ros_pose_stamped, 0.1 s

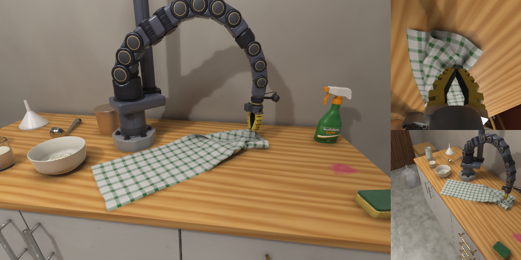R 294 362 977, 0 0 -100, 96 -28 0, 0. Camera 713 -247 1297, -71 55 -43, 61 79 0
pose: {position: {x: 0.2943, y: 0.3619, z: 0.9766}, orientation: {x: 0.801, y: 0.598, z: -0.001, w: 0.000}}
gripper: {position: 0.0000}

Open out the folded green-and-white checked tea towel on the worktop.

pose: {position: {x: 0.2877, y: 0.3645, z: 0.9606}, orientation: {x: 0.801, y: 0.599, z: -0.001, w: 0.000}}
gripper: {position: 0.0250}
